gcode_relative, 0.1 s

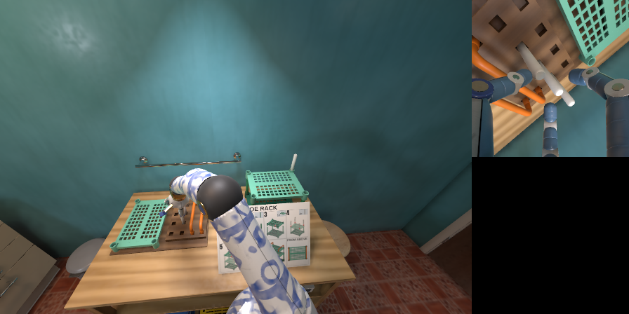R 571 390 172, 35 27 -90, 83 35 43, 50, tips 0 -33 147, 29 17 147, -29 16 146. Base. Camera 28 144 826, 83 -7 -56, -8 -100 0

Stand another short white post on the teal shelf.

G91 G1 X-1.3 Y0.0 Z-6.3 A0.0 B0.0 C0.0 S42.1
M100 (thumb) 0.0 5.0 0.0
M100 (index) -5.0 -3.0 0.0
M100 (middle) 4.5 -2.5 0.1
